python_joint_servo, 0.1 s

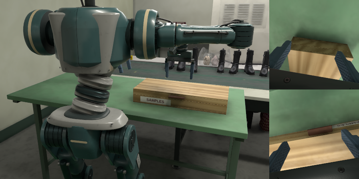R joints 101 88 -103 137 -92 89 -123, 293 -330 186, 1 -2 -100, 15 99 -2, 105. L joints 99 14 -109 83 -69 64 137, 476 -19 161, -7 -24 -97, 97 -26 -1, 89. Torso joints 425. Base. Camera -872 -355 493, 93 19 -31, 20 -98 0
right.servo_j([1.764, 1.541, -1.792, 2.392, -1.605, 1.555, -2.141])
right.gripper.move(0.105)
left.servo_j([1.722, 0.248, -1.907, 1.443, -1.197, 1.110, 2.389])
left.gripper.move(0.089)
torso.move(0.425)
base.move(0.000, 0.000, 0.000)

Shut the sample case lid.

right.servo_j([1.767, 1.539, -1.787, 2.391, -1.597, 1.563, -2.140])
